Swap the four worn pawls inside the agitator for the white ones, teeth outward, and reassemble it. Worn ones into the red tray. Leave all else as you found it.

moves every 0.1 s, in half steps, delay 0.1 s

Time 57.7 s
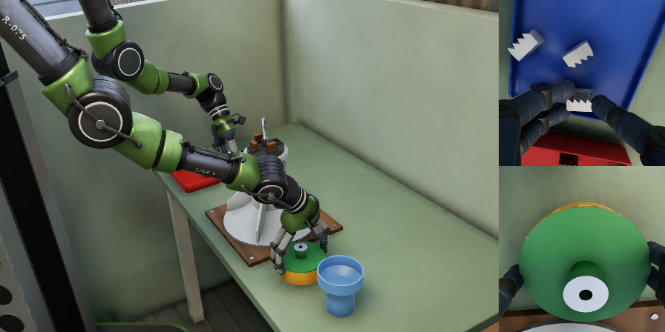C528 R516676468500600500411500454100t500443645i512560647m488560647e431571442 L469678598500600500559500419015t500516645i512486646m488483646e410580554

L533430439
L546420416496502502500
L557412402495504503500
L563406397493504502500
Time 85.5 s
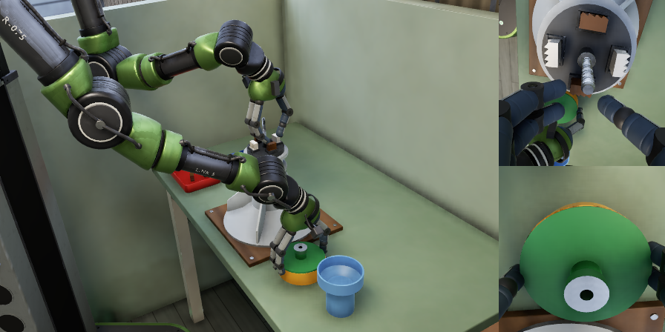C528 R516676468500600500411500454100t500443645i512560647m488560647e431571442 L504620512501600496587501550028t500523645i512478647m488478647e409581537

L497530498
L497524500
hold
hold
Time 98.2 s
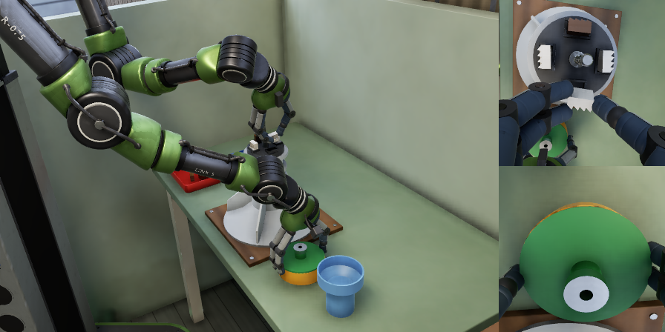C528 R516676468500600500411500454100t500443645i512560646m488560646e431571442 L505619511501597526589488545015t500517645i512484646m488485646e415579532

hold
hold
hold
L497498500
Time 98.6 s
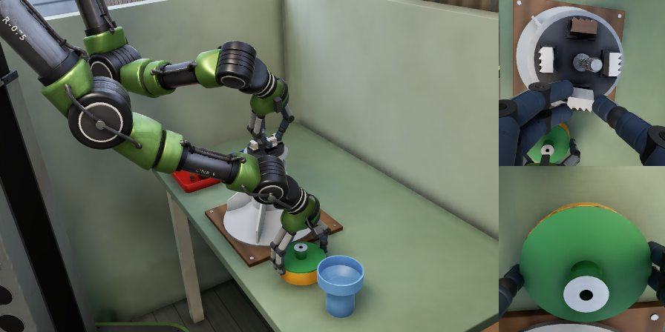C528 R516676467500600500411500454100t500443645i512560646m488560646e431571442 L504621511500597526589488545015t500517645i512484646m488485646e414579532

hold
L497502500500496500500
L497506500500488500500
L498508499500484500500
L497508500
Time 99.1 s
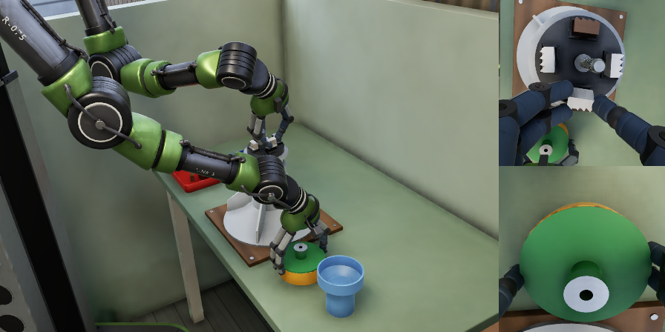C528 R516676468500600500411500454100t500443645i512560646m488560646e431571442 L504622511499597526587488548015t500517645i512484646m488485646e415579532

L498508499
L497506498
L497504498496498499500
L496502499487500500500
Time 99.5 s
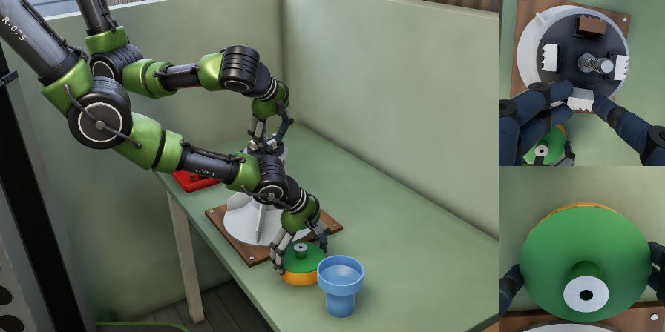C528 R516676468500600500411500454100t500443645i512560646m488560646e431571442 L504623511498597526585488551015t500517645i512484646m488485646e416579531

L496504505477500500500
L498504509470500499500
L499504512467500500500
L499504512467500500500
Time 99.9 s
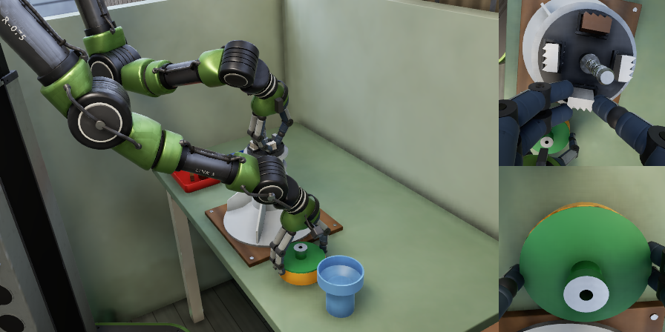C528 R516676468500600500411500454100t500443645i512560646m488560646e431571442 L504624511498599514585494552015t500517645i512484646m488485646e414580533

L498504509473500502500
hold
hold
L497500500496500499500
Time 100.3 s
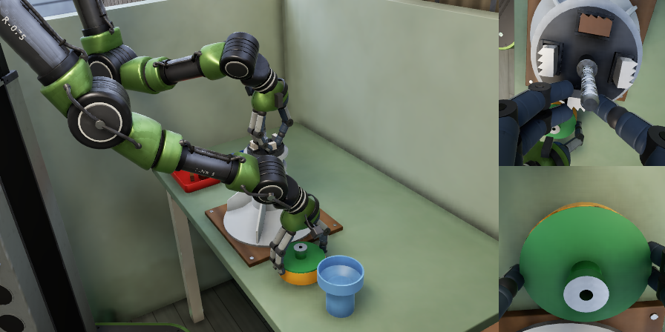C528 R516676468500600500411500454100t500443645i512560646m488560646e431571442 L504625512498600501585502553015t500517645i512484646m488485646e411580536

L497500500498500499500
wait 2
Lt500498499i500503499
Lt500499500i500501500m500501500
Lt500501500i500499500m500499500
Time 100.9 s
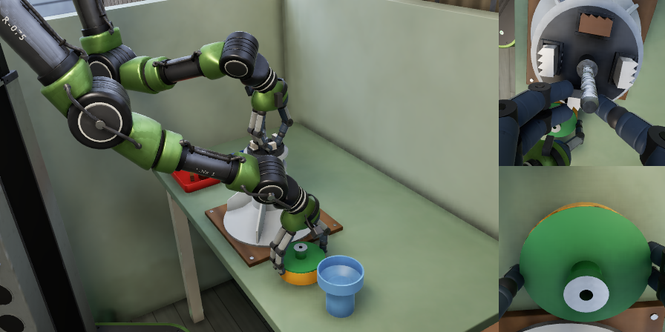C528 R516676468500600500411500454100t500443645i512560646m488560646e431571442 L504625512498600500585502553016t500517645i512484646m488485646e411580536

Lt500503500i500497500m500497500
Lt500504500i500496500m500495500
Lt500504500i500496500m500495500
Lm500496500
Lt500502500
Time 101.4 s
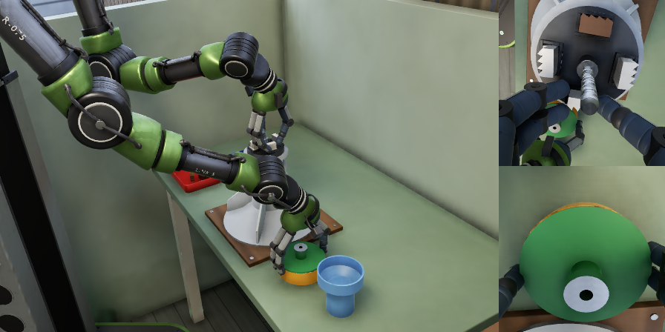C528 R516676468500600500411500454100t500443645i512560646m488560646e431571442 L504625512498600500585502553023t500521645i512480646m488481646e411580536

L498492499i500499500m500498500
L498480499
L501462493
L502442478500502500500
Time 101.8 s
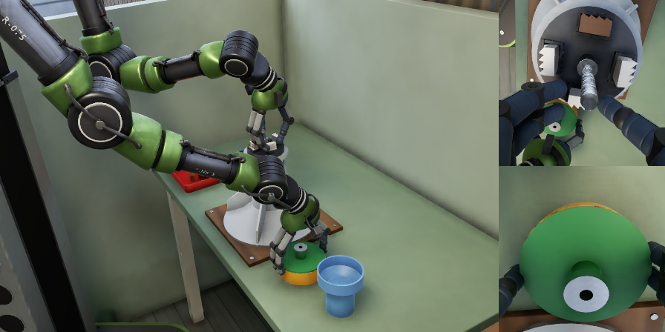C528 R516676468500600500411500454100t500443645i512560646m488560646e431571442 L504624512498600500585502553027t500523645i512478647m488478646e411580536

L501424476
L496412489501506498500
L483416525500506497500
L465432570500508497500
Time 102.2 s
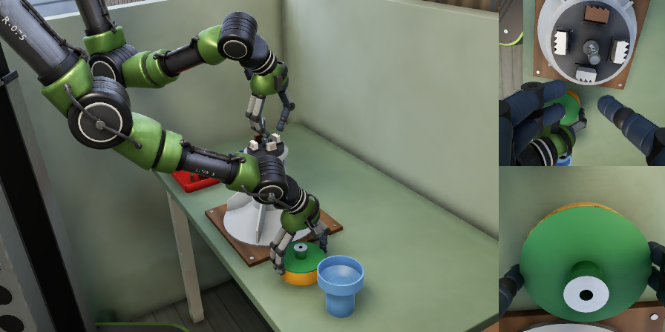C528 R516676468500600500411500454100t500443645i512560646m488560646e431571442 L504612509499600500586501551028t500523645i512478647m488478646e414580535

L456464598500508497500
L455504602501508498500
L464544581501506498500
L477574545
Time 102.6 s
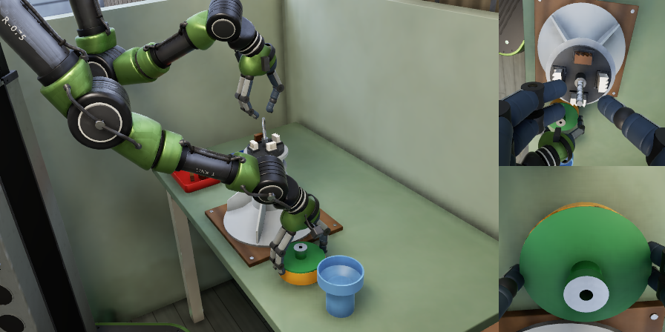C528 R516676468500600500411500454100t500443645i512560646m488560646e431571442 L498608523500600500588500548028t500523645i512478647m488478646e407581539

L488582516
L496574499500502500500
L498558496
L497544498
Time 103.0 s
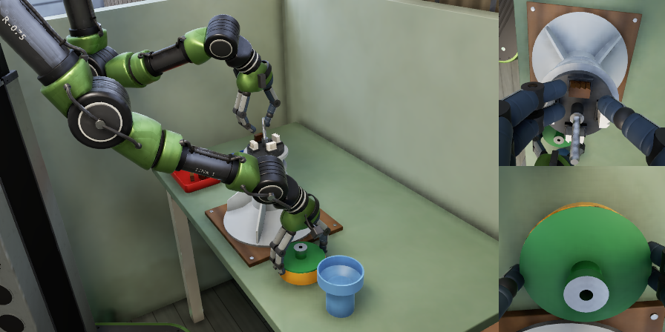C528 R516676468500600500411500454100t500443645i512560646m488560646e431571442 L497619526500600500589500546028t500523645i512478647m488478646e400581541

L496532499
hold
L498508499
hold
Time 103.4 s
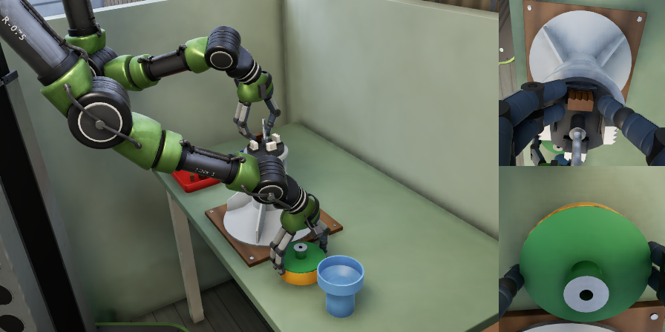C528 R516676468500600500411500454100t500443645i512560646m488560646e431571442 L496625526500600500589500546028t500523645i512478647m488478646e398581542

hold
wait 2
Lt500495500i500505500m500504500
hold
Lt500495500i500505500m500504500
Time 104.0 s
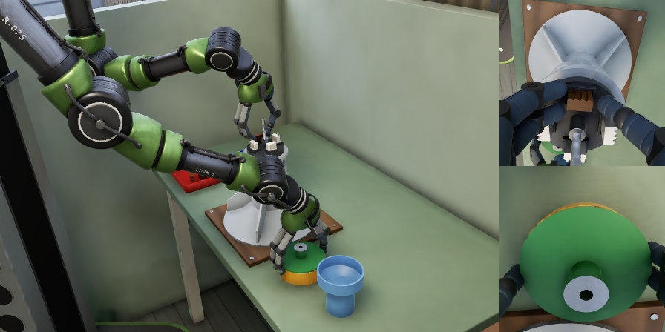C528 R516676468500600500411500454100t500443645i512560646m488560646e431571442 L497625526500600500589500546026t500522645i512479647m488479646e398581542

Lt500496500i500505500m500504500
Lt500497500m500504500
Lt500498499i500501499m500501499
Lt500496498i500502499m500502499
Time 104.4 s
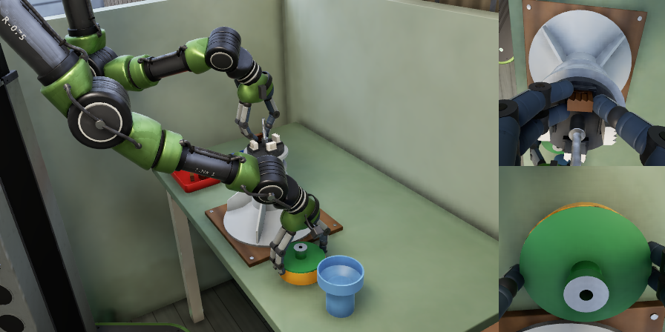C528 R516676468500600500411500454100t500443645i512560646m488560646e431571442 L497625526500600500589500546017t500517646i512484647m488483647e398581542

hold
L497492500t500495499i500504499m500504499
L497480500
L496466505500498500500
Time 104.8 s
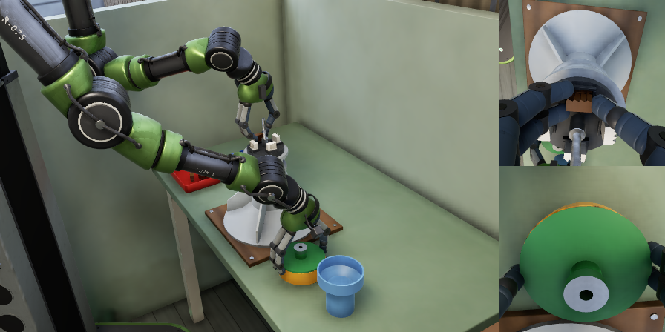C528 R516676468500600500411500454100t500443645i512560646m488560646e431571442 L496625526500600500589500546016t500516645i512485646m488482646e398581542

L490458515500492500500i500502499m500505499
L481466534500476500500
L468490554500454500500
L458526569500432500500
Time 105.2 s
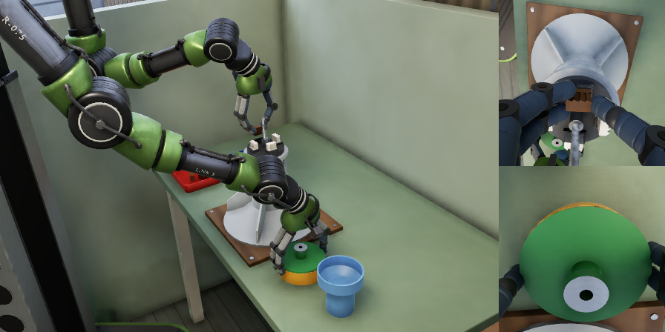C528 R516676468500600500411500454100t500443645i512560646m488560646e431571442 L496619528500600500587500550014t500516645i512486646m488482647e398581542

L451564576500412500500
L445594579502402501500
L441612578503400500500t500497499i500500501
L437618580503404500500t500498499m500504499
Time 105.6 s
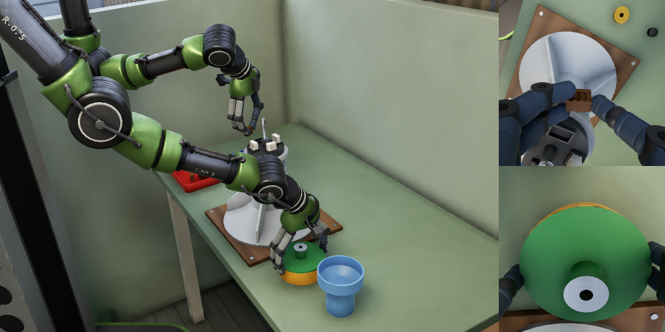C528 R516676468500600500411500454100t500443645i512560646m488560646e431571442 L489627539500600499559501580014t500516645i512486646m488482647e394581542

L433616585503410500500t500497499
L429610589503418500500i500501499m500505498
L426604594502426501500t500496499i500502499m500506498
L419596599500434500500
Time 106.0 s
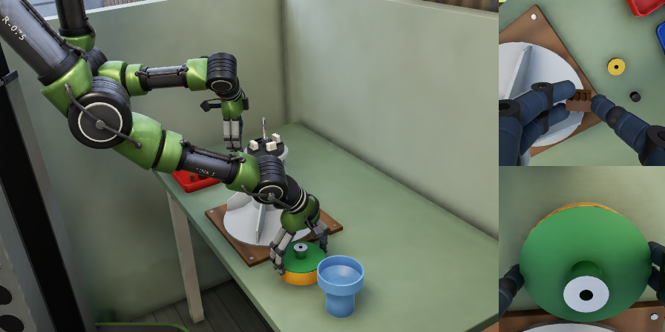C528 R516676468500600500411500454100t500443645i512560646m488560646e431571442 L479645552500600500513500599015t500516645i512486647m488482647e391581542

L418586604500442500500
L415576608501450498500
L412568611503456500500
L408558616503462500500
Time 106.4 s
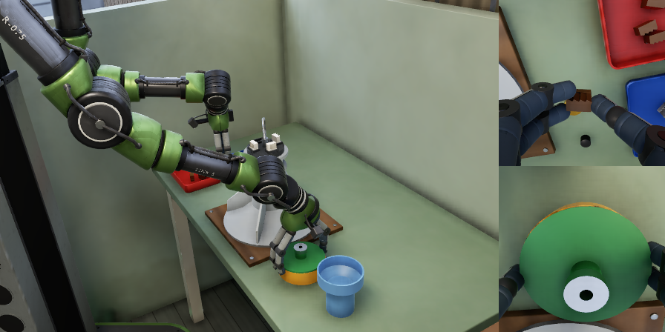C528 R516676468500600500411500454100t500443645i512560646m488560646e431571442 L467660568500600499480501598014t500516645i512486646m488483646e388580540

L409550619502468501500
L412540614502474501500
L421532603502482501500
L438530581503488500500
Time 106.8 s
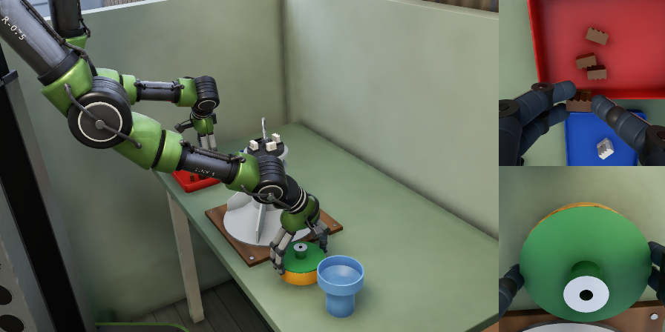C528 R516676468500600500411500454100t500443645i512560646m488560646e431571442 L453668586500600499461501592014t500516645i512486646m488483646e387580536

L462540551
L483548525
L494548508i500501500
L499540502t500497499i500500501m500505499
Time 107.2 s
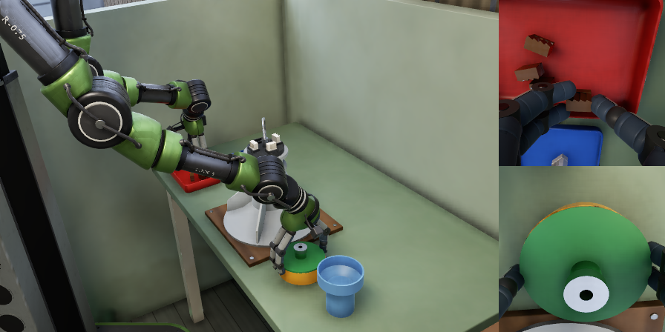C528 R516676468500600500411500454100t500443645i512560646m488560646e431571442 L445675597500600499456501590014t500516645i512486646m488483646e390581535

hold
hold
Li500501499
hold
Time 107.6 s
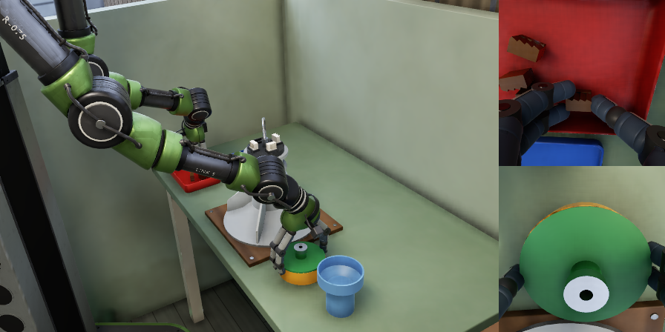C528 R516676468500600500411500454100t500443645i512560646m488560646e431571442 L445680597500600500456500590015t500516645i512486647m488482647e392581537

hold
Lt500498499m500503499
Lt500499500i500500501m500501500
Lt500501500i500498501m500499500
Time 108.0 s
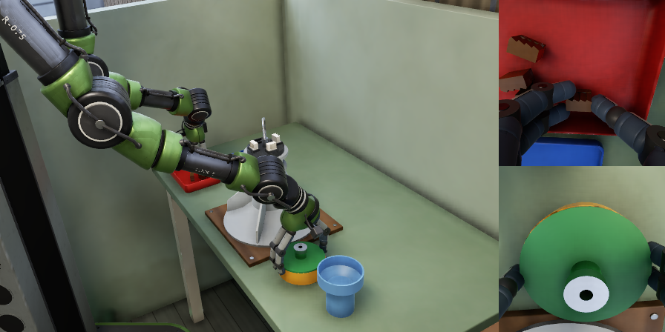C528 R516676468500600500411500454100t500443645i512560646m488560646e431571442 L445680597500600500457500590015t500516645i512486646m488482647e392581537

Lt500503500i500497500m500497500
Lt500504500i500496500m500496500
Lt500506500i500492500m500494500
Li500494500m500498500
